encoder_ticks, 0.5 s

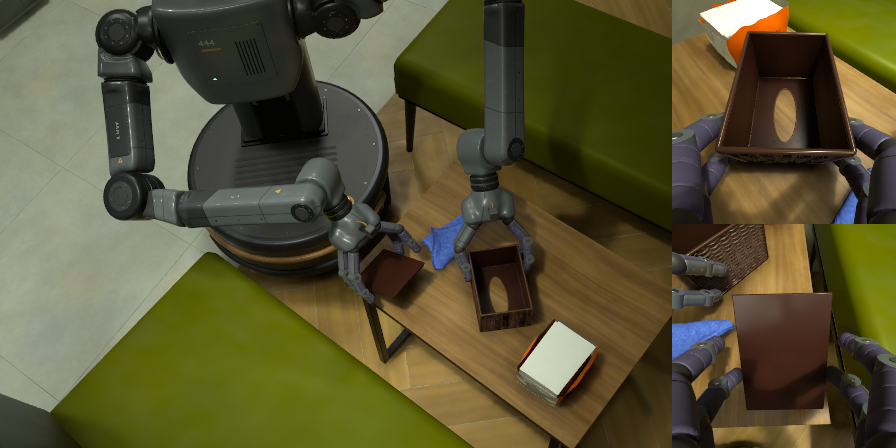R joints 58 9 -72 94 -140 72 -57, 550 271 537, 42 42 -81, 70 -72 -1, 134, tips 22 -80 176, 22 74 177, -22 61 176, -22 -61 176. L joints 4 118 -38 114 -121 9 -37, 567 507 523, 70 2 -71, 3 -100 0, 101, tips 22 62 176, 22 -59 176, -22 -59 176, -22 61 175. Torso joints 257. Camera 1348 350 2077, -52 -10 -85, 5 99 -15
2713,2147,1234,3117,453,2870,1402,134,22,-80,176,22,74,177,-22,61,176,-22,-61,176,2088,3386,1617,3345,677,2149,1630,101,22,62,176,22,-59,176,-22,-59,176,-22,61,175,257

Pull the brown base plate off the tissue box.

2702,2139,1220,3088,441,2841,1398,134,22,-80,176,22,74,177,-22,41,176,-22,-41,176,2098,3386,1609,3350,669,2155,1632,116,22,71,176,22,-68,176,-22,-68,176,-22,71,176,257
